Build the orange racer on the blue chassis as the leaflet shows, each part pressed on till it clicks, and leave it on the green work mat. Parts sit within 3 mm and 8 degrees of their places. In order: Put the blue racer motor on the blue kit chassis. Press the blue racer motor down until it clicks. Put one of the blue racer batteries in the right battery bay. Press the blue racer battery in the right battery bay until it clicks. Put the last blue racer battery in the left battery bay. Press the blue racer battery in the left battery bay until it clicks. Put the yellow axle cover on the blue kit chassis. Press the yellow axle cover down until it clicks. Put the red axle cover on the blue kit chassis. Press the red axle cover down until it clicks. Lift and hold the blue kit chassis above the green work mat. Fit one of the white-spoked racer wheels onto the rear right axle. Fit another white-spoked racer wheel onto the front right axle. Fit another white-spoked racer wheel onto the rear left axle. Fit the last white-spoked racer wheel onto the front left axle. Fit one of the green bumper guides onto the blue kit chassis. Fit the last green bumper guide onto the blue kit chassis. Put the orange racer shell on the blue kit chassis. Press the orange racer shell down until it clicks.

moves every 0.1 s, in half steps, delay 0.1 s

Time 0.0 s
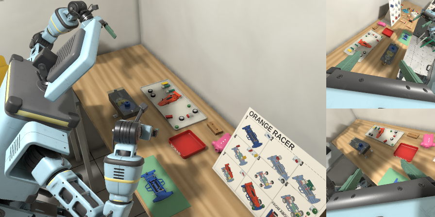C538 R479703479512561578597511477110e456731393 L431682612564557449439498421110e338702646

hold
R500496500e499492498 L500496500
R500484500e493476490 L498484501e498484499
R498470499e489458484 L498470499e493468498
R498458499e489446484 L499458498e491452497
R500450500e493442490 L500450500e486436494
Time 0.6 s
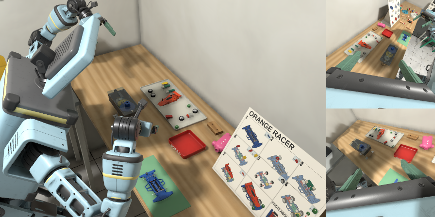C538 R479699479512561578597511477110e454726391 L431677612564557449439498421110e337698645

R500442500499500498500e498438492 L501440502501500498500e479420492
R500448500e496446495 L502450499500500500500e483428492
R500456500e494452495 L499456498e490444495
R500460500e492456494 L500460500e491450497
R500458500e492454494 L501458502e490444495
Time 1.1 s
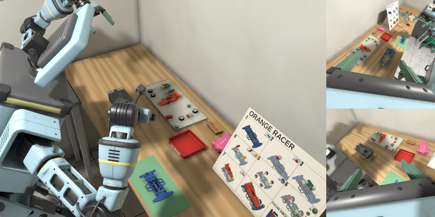C538 R478684479512561578597510477110e453710389 L431663612565557449439499421110e333679644

R500456500e493452496 L498454501e488440493
R500454500e493450496 L500454500e488438493
R500456500e490450495 L500458500e488440495
R500460500e488452493 L500462500e488442495
R501470502e483456491 L502468501e491448497
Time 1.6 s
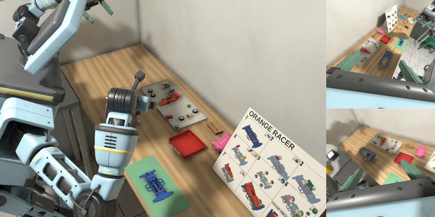C538 R478671479512561578597510477110e451694388 L431650612565556449439499421110e329659642

R502482501501500502500e483466491 L504482501e493460498
R502496501e489484493 L504498501501500502500e498482499
R502504499 Le502496499
hold
hold
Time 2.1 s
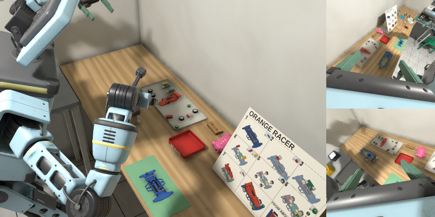C538 R479670479512561578597511477110e448690386 L432649612564557449439498421110e329654641

hold
B500500499
B503496492
B507488479
B512480465
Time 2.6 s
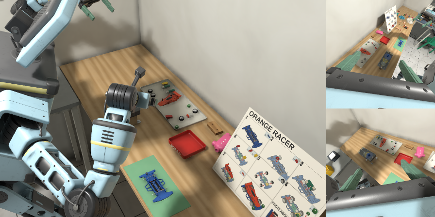C538 R479669476513561578596510475110e448690385 L434648611563557448437498422110e330654641

B516474453
B518470445
B518468442
B518468443
B517471448
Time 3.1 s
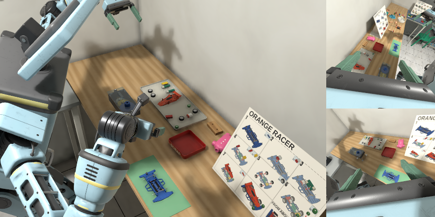C538 R486669436530561574589511455110e435690353 L471648577551557435422498437110e377654629

B514476457
B510483468
B505491483
hold
hold
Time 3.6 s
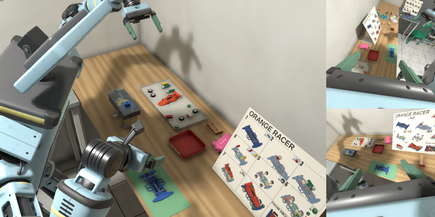C538 R486669416537561570584511447110e427690339 L485648558544557431416498446110e397654620

hold
hold
hold
hold
hold
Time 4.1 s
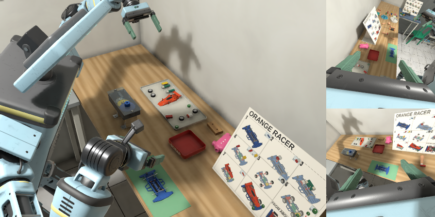C538 R486669417537561570584511447110e427690340 L484648559544557431416498445110e397654620

hold
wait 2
L501502502
L503508503500498500500
L508518506499496502500
L512528507497494503500e503522503
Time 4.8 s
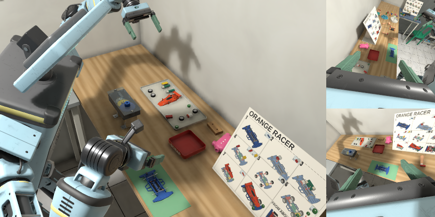C538 R486669417537561570584511447110e427690340 L485649559545557431417498445110e397655620

L516538506497494503500
L520544504497494505500
L523554501497494505500
L526560495497494505500
L529564485498494507500e519536501
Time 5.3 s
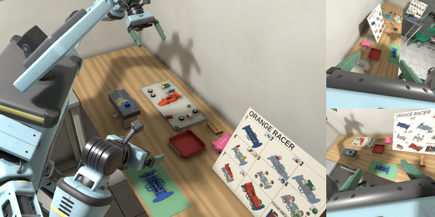C538 R486669417537561570584511447110e427690340 L489660561546557432420493440110e400665621

L530566474498496507500e528538496
L530566462e534546494
L530570452499500504500e541548490
L526562440501502504500e548544486
L523556431502506501500e551536483
